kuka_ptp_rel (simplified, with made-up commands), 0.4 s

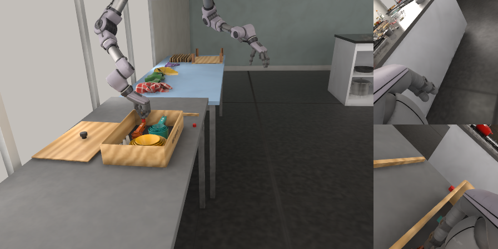R joints -20 35 78 81 -51 -88, 247 -419 70, 0 0 -100, 57 82 0, 0, tips 14 41 124, 21 49 125, 5 49 123, -12 41 60, -27 39 54. L joints -30 31 112 17 -43 17, 331 400 210, 0 0 -100, -100 0 0, 96, tips 15 10 123, 26 -104 125, 5 -104 125, -11 -40 66, -27 -38 59. Torso joints 788. Base. Camera 1408 -1126 573, -70 60 -38, 66 75 -4

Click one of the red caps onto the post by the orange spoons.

R: PTP_REL {A1 1.68, A2 -0.90, A3 -2.60, A4 -0.03, A5 -0.51, A6 -1.68}
R: GRIP(24.2)
R: SET_thumb({thumb_x -0.8, thumb_y -12.2, thumb_z 1.4})
R: SET_index({index_x 1.6, index_y 9.9, index_z -0.4})
R: SET_middle({middle_x 0.0, middle_y 8.5, middle_z 0.5})
R: SET_ring({ring_x 0.0, ring_y -0.7, ring_z 2.1})
R: SET_little({little_x 0.2, little_y -0.9, little_z 2.6})
L: PTP_REL {A1 0.09, A2 -0.12, A3 -0.17, A4 0.02, A5 0.07, A6 -0.16}
SET_torso({t1 0.9})
